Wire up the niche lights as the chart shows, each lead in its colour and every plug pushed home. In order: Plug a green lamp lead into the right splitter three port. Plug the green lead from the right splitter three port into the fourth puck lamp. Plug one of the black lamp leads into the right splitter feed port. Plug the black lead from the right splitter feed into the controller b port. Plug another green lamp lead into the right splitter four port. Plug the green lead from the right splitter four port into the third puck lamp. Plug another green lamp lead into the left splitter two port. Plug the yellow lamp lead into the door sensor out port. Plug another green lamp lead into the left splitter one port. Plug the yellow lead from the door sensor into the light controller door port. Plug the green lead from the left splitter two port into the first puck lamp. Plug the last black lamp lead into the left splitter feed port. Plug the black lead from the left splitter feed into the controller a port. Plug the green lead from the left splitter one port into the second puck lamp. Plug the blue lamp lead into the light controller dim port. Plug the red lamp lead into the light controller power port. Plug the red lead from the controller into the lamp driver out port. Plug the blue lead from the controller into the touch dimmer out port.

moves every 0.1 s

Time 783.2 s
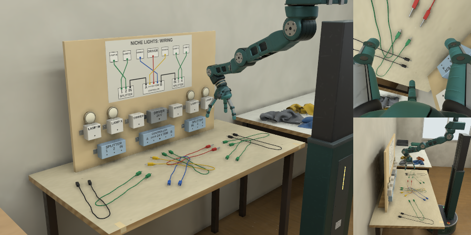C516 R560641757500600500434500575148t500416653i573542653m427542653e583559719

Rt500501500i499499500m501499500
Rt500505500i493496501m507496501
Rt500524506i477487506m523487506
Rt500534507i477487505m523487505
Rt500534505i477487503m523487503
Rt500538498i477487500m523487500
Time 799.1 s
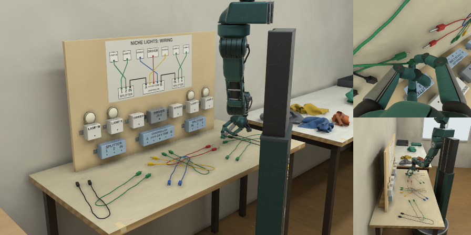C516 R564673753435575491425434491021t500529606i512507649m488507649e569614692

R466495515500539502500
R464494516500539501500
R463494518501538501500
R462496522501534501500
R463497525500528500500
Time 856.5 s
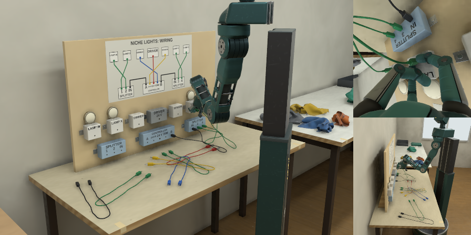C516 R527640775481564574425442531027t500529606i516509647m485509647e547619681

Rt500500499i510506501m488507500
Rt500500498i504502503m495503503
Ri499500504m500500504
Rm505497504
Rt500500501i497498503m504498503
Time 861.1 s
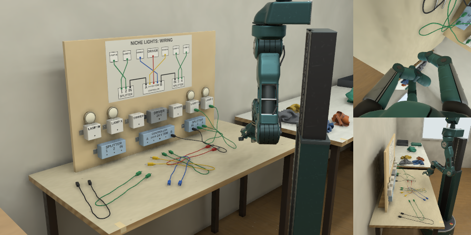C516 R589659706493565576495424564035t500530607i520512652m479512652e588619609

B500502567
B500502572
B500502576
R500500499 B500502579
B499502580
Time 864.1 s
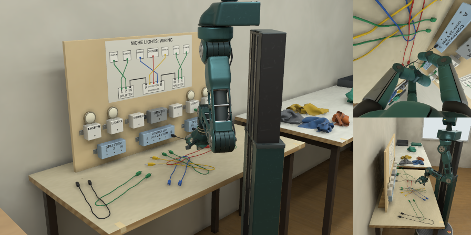C516 R520660683479565573482424562035t500530607i520512652m479512652e542619588

R502500500 B523497469
B512497485
R501499499500499500500
R502499499
hold
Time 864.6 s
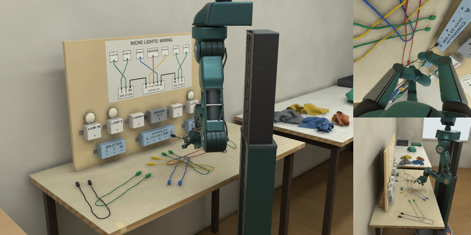C516 R518659685481565574484424563035t500530607i520512652m479512652e534619589

hold
hold
hold
hold
hold
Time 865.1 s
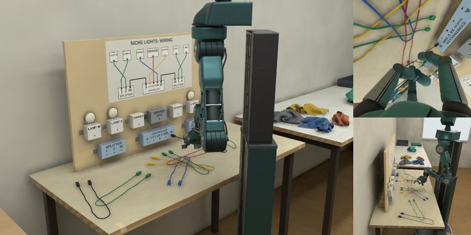C516 R518659685481565574484424563035t500530607i520512652m479512652e534619588

R496498500499501500500 B500500500
R489496499499503500500
R479497497498505500500
R470500494497508500500
R463503491496510500500
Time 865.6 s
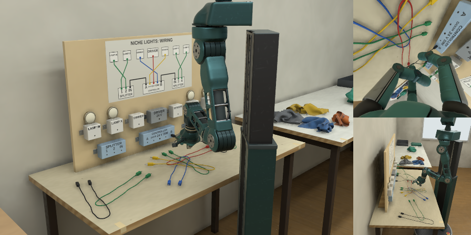C516 R508659683488567573490426567035t500530607i520512652m479512652e541620593

R458505488496512500500
R452507484496514500500
R447509479495516501500
R443509473495518501500
R442510468495519501500
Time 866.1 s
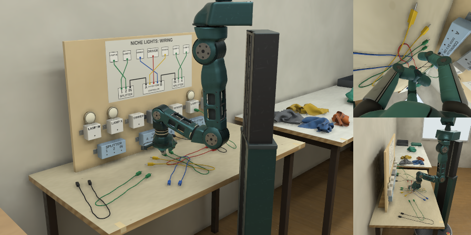C516 R485662673507572569508431572035t500530607i520512652m479512652e538624614

R444511464495519501500
R446511462496520502500
R450512460497519502500
R457513461497517501500
R470513471497512501500
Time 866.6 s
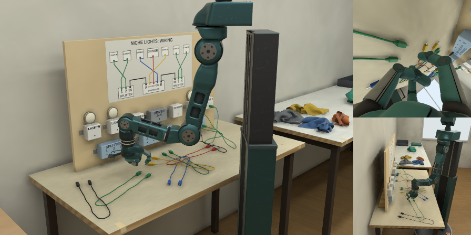C516 R458669652529575559533434568035t500530607i520512652m479512652e512623621

R483512482498507501500
R493507492499504501500
hold
R500500501
hold
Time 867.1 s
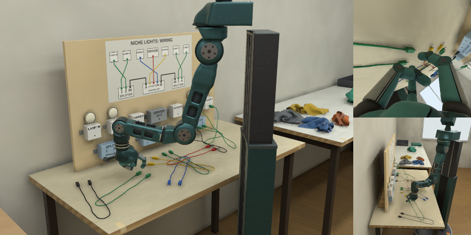C516 R453672647532576556539435566035t500530607i520512652m479512652e507621621

hold
hold
R500504503
R500508505
R499514505
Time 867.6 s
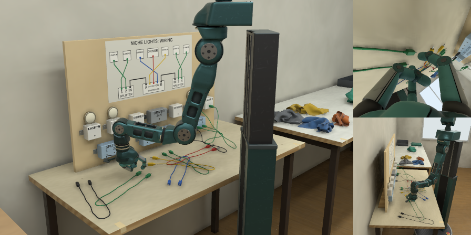C516 R453674649532576556539436566035t500530607i520512652m479512652e507621621

R499518503500499500500
R499517501
R500513500
R500507500
hold
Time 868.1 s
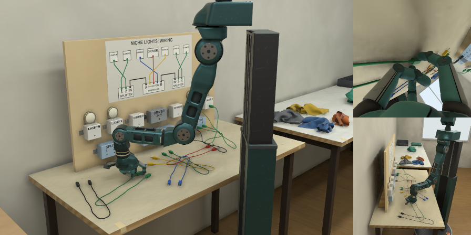C516 R453681649532576556538435566035t500530607i520512652m479512652e507621621

hold
hold
Ri491495500m508495500
Ri481489491m518490492
Ri481489489m519489489
Ri481489488m519489488
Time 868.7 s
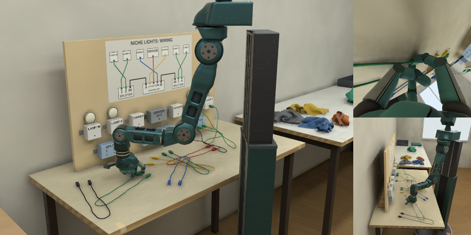C516 R453681649532576556538436566022t500530607i512507649m488507650e507621621

Ri482489487m518489487
hold
hold
Rt500500499
Rt500500498
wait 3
R499491502500498500500
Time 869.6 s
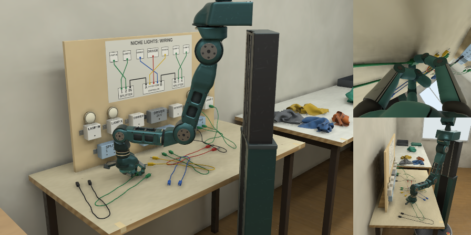C516 R453681649532576556538436566021t500530605i512507649m488507649e507621621

R497482506500494500500
R491479516500483499500
R486481525501472499500
R483486529502464499500
R483491529502459499500
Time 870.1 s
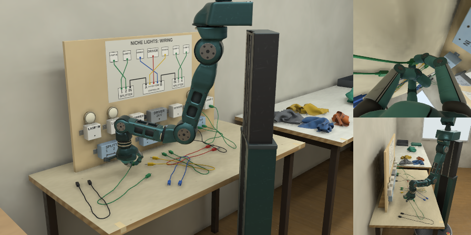C516 R447672659509576565510435575021t500529605i512507649m488507649e508622623

R483493526502457500500
R483493523501457500500
R481492521501459500500
R481493519501463501500
R482496516501474501500
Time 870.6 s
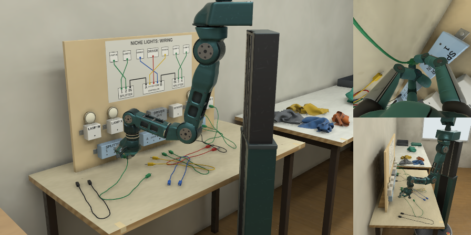C516 R437668670465575557460433563021t500530605i512507649m488507649e511622626

R485499513501485500500
R489500509
R492500507
R494500506500500500500
R495500506
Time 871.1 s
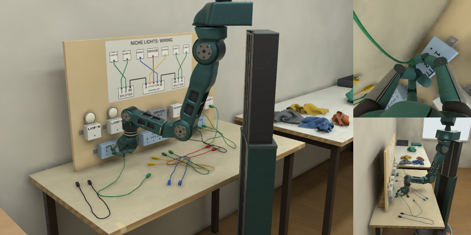C516 R430668676454574549449433554021t500529605i512507649m488507649e507621630

R495500506
R495500505
R497500503
hold
hold
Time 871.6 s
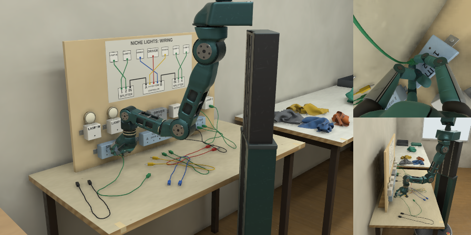C516 R428668678454574549449433554021t500530605i512507649m488507649e505620631

hold
R494500506
R490500510
R487499514500500501500
R486499515
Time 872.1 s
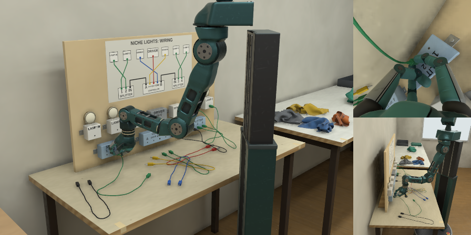C516 R427668679455575548448434554021t500529605i511507649m488507648e502619632

R486499514
R490499510
R495499504
R500499499t500500501
R501499499
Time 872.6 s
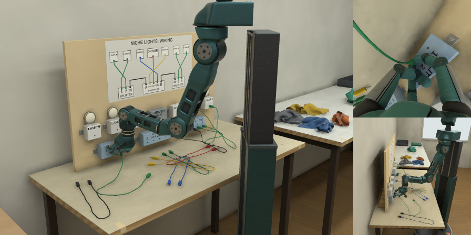C516 R426668680454574549449433554021t500530605i512507649m488507648e503619632

hold
hold
Rt500500501i498499497m502499497
Ri509505498m491505498
Rt500500499
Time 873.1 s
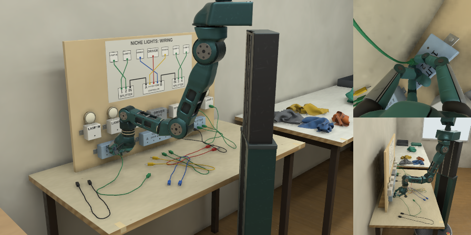C516 R426668680454574549449433554024t500530606i513508648m487508648e503619632

Ri509505498m491505498
Ri509505502m491505502
Ri503502504m497502504
Rt500500501i499499504m502499504
Ri497498503m504498503
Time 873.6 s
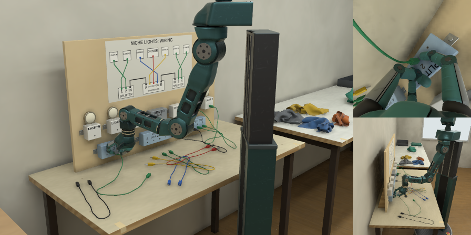C516 R426668680454574549449433554040t500530605i524514649m476514649e503619632

Ri497498502m503498502
Rt500500501m501499502
hold
hold
R504494495500499500500
